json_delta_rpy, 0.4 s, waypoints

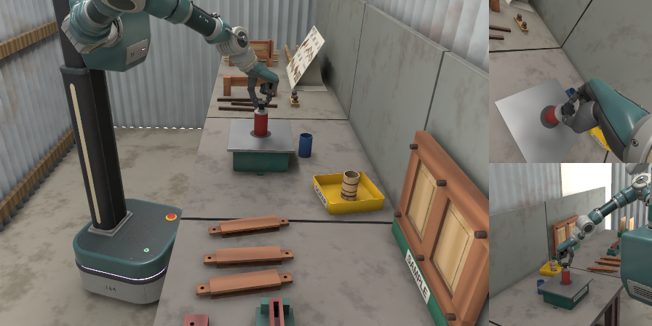R 545 -34 191, 0 1 -100, 72 69 1, 11, tips 14 29 124, 16 64 125, 7 45 62, -10 43 56, -22 42 51. Base. Camera 827 -1179 634, -24 84 -48, 96 29 1

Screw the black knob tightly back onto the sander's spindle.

{"arm": {"position": {"x": -0.1, "y": -0.3, "z": -1.4}, "rotation": {"roll": 0.0, "pitch": -0.1, "yaw": -28.2}, "grip": 0.00, "thumb": {"thumb_x": 7.5, "thumb_y": 36.3, "thumb_z": -16.4}, "index": {"index_x": 5.8, "index_y": -36.5, "index_z": -18.5}, "middle": {"middle_x": 0.0, "middle_y": 0.0, "middle_z": 0.4}, "ring": {"ring_x": -0.1, "ring_y": -0.5, "ring_z": 0.1}, "little": {"little_x": 0.3, "little_y": 0.0, "little_z": 0.0}}, "base": {"forward": 0.0, "left": 0.1, "turn_left": 0.0}}
